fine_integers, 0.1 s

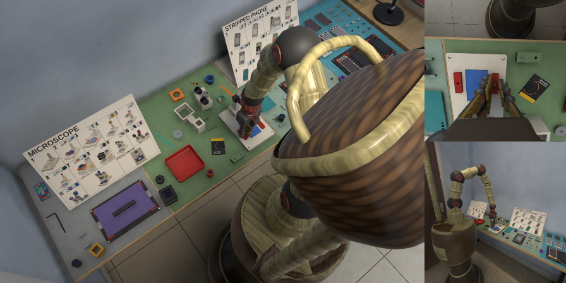R 384 -216 848, 0 0 -100, 12 99 0, 15. Base. Camera 42 404 2092, 29 -35 -89, -73 -68 3
38363,-21628,84842,-1817,-31342,46,1495,0,0,0

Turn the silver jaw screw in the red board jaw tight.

38371,-21905,84973,5953,-30822,36,1491,9,21,1
